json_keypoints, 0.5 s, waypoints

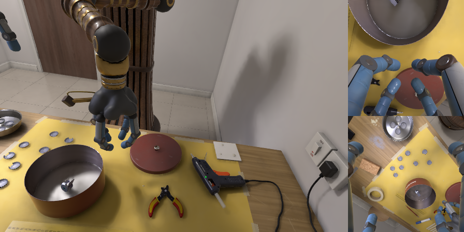R 790 -140 379, 0 0 -100, 0 100 0, 195, tips 0 -110 179, 109 0 179, 0 109 179, -109 0 179. L 822 221 139, 9 1 -100, -30 -95 -3, 38, tips 0 28 178, 28 0 178, 0 -29 178, -28 0 178. Camera 1242 381 559, -82 1 -58, -8 99 13
{"right": {"points": [790.8, -140.3, 499.0, 790.4, -247.9, 379.0, 790.5, -32.5, 379.1], "thumb": [0.0, -109.6, 178.9], "index": [109.4, 0.0, 179.0], "middle": [0.0, 109.4, 179.0], "ring": [-109.4, 0.0, 179.0]}, "left": {"points": [811.5, 220.3, 258.3, 813.1, 193.9, 137.7, 830.2, 248.9, 139.7], "thumb": [0.0, 28.3, 178.4], "index": [28.0, -0.1, 177.9], "middle": [-0.4, -28.9, 177.6], "ring": [-28.1, -0.1, 177.9]}}

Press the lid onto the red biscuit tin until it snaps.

{"right": {"points": [790.7, -140.1, 499.1, 790.5, -247.8, 379.2, 790.5, -32.4, 379.1]}, "left": {"points": [736.7, 320.7, 225.1, 728.2, 291.4, 105.1, 746.4, 349.2, 105.0], "thumb": [0.0, 30.1, 178.5], "index": [29.5, -0.1, 178.8], "middle": [-0.4, -30.6, 178.5], "ring": [-29.8, -0.2, 178.8]}}
